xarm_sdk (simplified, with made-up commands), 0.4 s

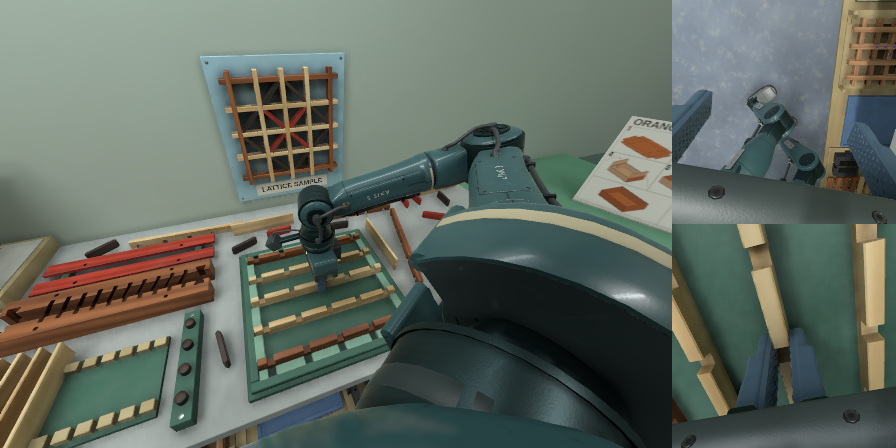R 348 -324 35, -1 1 -100, 86 -51 -1, 11. L 308 387 146, 0 0 -100, 72 -69 0, 110. Base. Head -50 38. Camera 85 -66 492, 51 -60 -62, -77 -64 0
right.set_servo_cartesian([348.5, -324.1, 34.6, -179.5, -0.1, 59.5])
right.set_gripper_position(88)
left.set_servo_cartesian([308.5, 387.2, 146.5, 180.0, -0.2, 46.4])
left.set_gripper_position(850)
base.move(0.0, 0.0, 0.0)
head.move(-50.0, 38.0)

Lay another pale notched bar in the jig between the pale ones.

right.set_servo_cartesian([347.6, -324.8, 26.1, -179.6, -0.3, 59.6])
right.set_gripper_position(0)
left.set_servo_cartesian([308.3, 387.3, 146.7, 180.0, -0.2, 46.4])
base.move(-0.2, -0.2, 0.0)
